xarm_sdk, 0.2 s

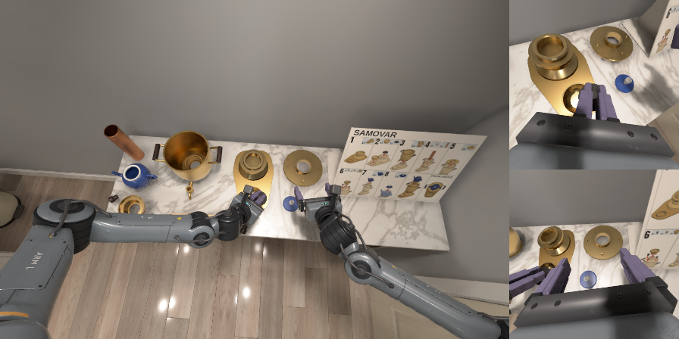R 444 -164 178, 75 15 -65, 20 -98 0, 92. L 429 4 101, 61 -41 -68, -56 -83 0, 13. Base. Head 5 69. Camera 216 5 917, 36 3 -93, 8 -100 0
right.set_servo_cartesian([444.2, -164.2, 177.6, 179.8, -49.8, 11.6])
right.set_gripper_position(829)
left.set_servo_cartesian([429.2, 3.6, 100.8, 179.9, -46.9, -33.8])
left.set_gripper_position(114)
base.move(0.0, 0.0, 0.0)
head.move(4.6, 68.8)

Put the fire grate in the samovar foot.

right.set_servo_cartesian([444.5, -164.2, 177.7, 179.8, -49.8, 11.6])
left.set_servo_cartesian([475.1, 14.8, 112.8, 179.9, -46.9, -29.8])
left.set_gripper_position(4)
base.move(0.0, 0.1, 0.0)
head.move(4.5, 68.8)
